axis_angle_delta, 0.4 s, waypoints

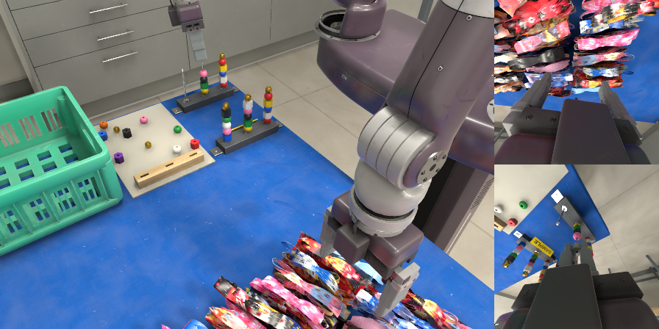R 266 -442 133, -10 11 -99, -43 -90 -6, 17. L 373 178 107, 0 0 -100, 0 -100 0, 94. Base. Camera 650 329 566, -41 -61 -68, -83 56 0

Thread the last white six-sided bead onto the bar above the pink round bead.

right position: 0.1 0.0 -0.9; gripper: 0.0
left position: 0.0 0.0 0.0; rotation: 0.09 -1.00 0.01 0.1
base: 0.0 0.0 0.0
